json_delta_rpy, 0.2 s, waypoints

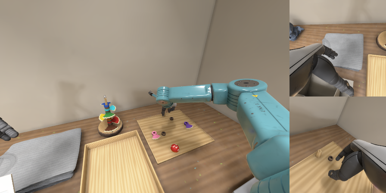R 549 -491 114, 27 -3 -96, -2 -100 2, 22, tips 15 21 124, 15 73 125, 6 44 74. L 586 132 284, -31 -40 -86, -79 -40 47, 96, tips 15 12 123, 21 -106 124, 4 -106 125. Base. Head -36 28. Camera 176 -53 530, 72 -51 -47, -58 -81 0

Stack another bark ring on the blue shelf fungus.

{"right": {"position": {"x": -8.8, "y": -37.6, "z": -19.6}, "rotation": {"roll": -0.3, "pitch": -4.9, "yaw": -15.5}, "thumb": {"thumb_x": -0.1, "thumb_y": 0.0, "thumb_z": -0.3}, "index": {"index_x": -0.1, "index_y": -0.4, "index_z": 0.0}, "middle": {"middle_x": 0.0, "middle_y": 0.1, "middle_z": 0.2}}, "left": {"position": {"x": -0.1, "y": -0.2, "z": 0.5}}, "base": {"forward": -0.1, "left": 0.1, "turn_left": 0.0}}
